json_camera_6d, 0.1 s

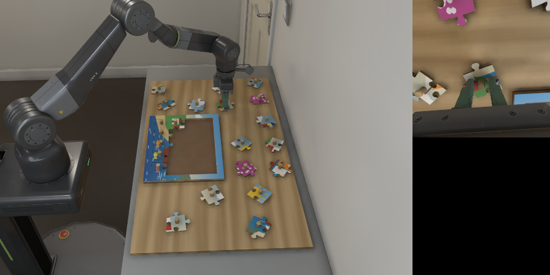R 72 -138 1549, 0 74 67, 5 67 -74, 27. Base. Camera 975, -1 -74 -67
{"arm": {"position": [0.072, -0.138, 1.549], "rotation": [0.998, -0.040, 0.037, 0.055, 0.674, -0.737], "gripper": 0.027}, "base": [0.000, 0.000, 0.000]}

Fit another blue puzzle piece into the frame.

{"arm": {"position": [0.071, -0.137, 1.551], "rotation": [0.998, -0.041, 0.037, 0.055, 0.674, -0.736], "gripper": 0.000}, "base": [0.000, 0.000, 0.000]}
